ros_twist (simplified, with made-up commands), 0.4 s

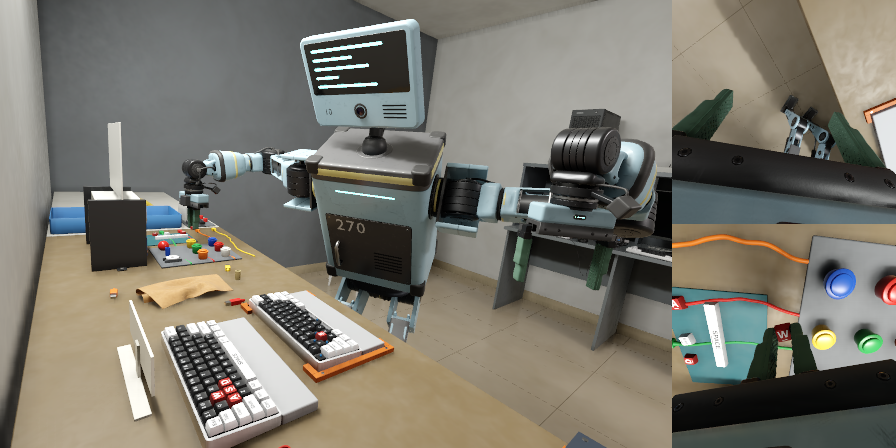R 125 -668 74, 0 -1 -100, 16 99 -1, 17. L 401 432 208, 1 0 -100, 34 -94 0, 110. Base. Camera 1053 303 375, -90 -39 -20, -41 91 9

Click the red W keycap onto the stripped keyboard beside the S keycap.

right_twist: {linear: {x: 0.143, y: 0.195, z: 0.006}, angular: {x: 0.00, y: 0.01, z: 0.84}}
right_gripper: {position: 0.013}
left_twist: {linear: {x: 0.000, y: 0.000, z: 0.000}, angular: {x: 0.00, y: 0.00, z: 0.00}}
left_gripper: {position: 0.110}
cmd_vel: {linear: {x: 0.000, y: 0.000}, angular: {z: 0.000}}
